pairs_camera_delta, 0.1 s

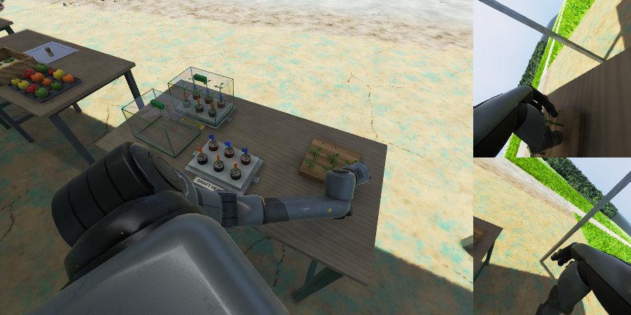R 552 102 80, 0 64 77, 78 -48 40, 96, tips 17 -13 122, 29 106 123, 6 107 125, -18 107 121. L 403 77 780, 8 15 99, -93 36 3, 13, tips 16 -26 123, 25 -67 125, 6 -44 75, -13 -40 67. Base. Head 52 50. Camera 1517, 0 -64 -77

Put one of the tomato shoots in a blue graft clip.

R: position x=+0 y=+0 z=+0 thumb thumb_x=+0 thumb_y=+0 thumb_z=+0 | L: position x=+0 y=+0 z=+0 rotation rx=+0.0 ry=+0.1 rz=+0.0 thumb thumb_x=+0 thumb_y=-1 thumb_z=+0 index index_x=+0 index_y=+1 index_z=+0 middle middle_x=+0 middle_y=+0 middle_z=+0 ring ring_x=+0 ring_y=+0 ring_z=+0 | base forward=+0 left=+0 turn_left=+0.0
